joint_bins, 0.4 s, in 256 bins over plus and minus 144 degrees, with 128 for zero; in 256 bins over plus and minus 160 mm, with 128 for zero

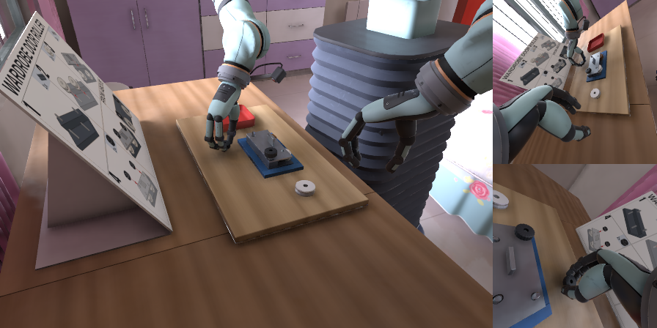R joints 79 21 -95 75 54 -55 91, 539 41 40, -1 0 -100, 93 36 -1, 15, tips 14 25 104, 21 52 105, 6 53 105. L joints 23 30 16 97 101 -121 -9, 471 334 130, 0 0 -100, -54 84 0, 33, tips 12 -17 105, 20 -62 105, 5 -62 105. Torso joints 254. Base. Camera 838 569 392, -46 -69 -55, -83 56 0

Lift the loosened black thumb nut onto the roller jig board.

127 127 128 127 127 127 130 1 128 128 128 128 128 128 128 128 128 128 128 128 128 128 128 128 105 128 128 128 128 128 128 128 128 128 128 128 128 128
